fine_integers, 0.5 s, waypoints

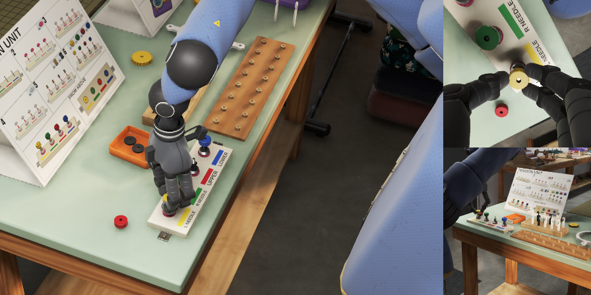R 539 238 931, 0 0 -100, -91 42 0, 17, tips 0 -21 177, 15 19 178, -15 18 178. Base. Camera -86 1071 2071, 37 -62 -69, -82 -56 6
53862,23771,93147,16848,-26475,-42,1698,0,-2114,17684,1517,1875,17805,-1517,1792,17782,0,0,0

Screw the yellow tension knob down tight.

53676,23626,93046,3166,-31210,-21,212,0,-1158,17329,1517,1319,17618,-1517,1201,17569,-21,-3,5
